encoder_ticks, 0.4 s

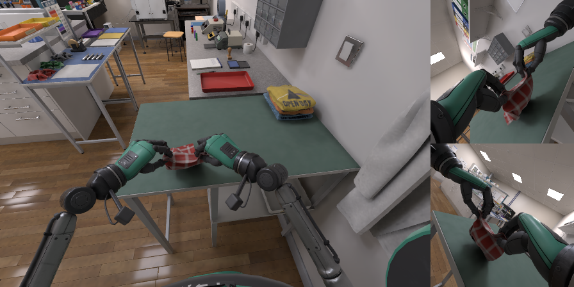R joints -10 13 -15 127 43 -39 -32, 427 -18 1019, 50 44 -75, 56 50 66, 0, tips 16 43 123, 22 55 125, 4 53 124, -13 49 122, -28 51 109. L joints -13 21 -5 128 60 -39 -38, 428 85 1023, 50 -45 -74, -55 50 -67, 0, tips 15 -42 122, 20 -57 124, 4 -57 124, -13 -53 122, -28 -55 109. Torso joints 364. Base. Head -8 45. Camera 91 -11 1423, 68 -10 -72, -14 -99 0
1931,2191,1874,3491,2534,1605,1689,0,16,43,123,22,55,125,4,53,124,-13,49,122,-28,51,109,1899,2284,1987,3503,2728,1609,1613,0,15,-42,122,20,-57,124,4,-57,124,-13,-53,122,-28,-55,109,364,0,0,2048,1957,2560

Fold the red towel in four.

2016,2195,1892,3493,2488,1548,1789,0,19,66,112,20,40,119,4,49,122,-13,49,122,-28,51,109,1998,2225,1966,3500,2601,1536,1726,0,18,-63,112,21,-44,119,4,-50,121,-13,-53,122,-28,-55,109,364,0,0,2048,1957,2560
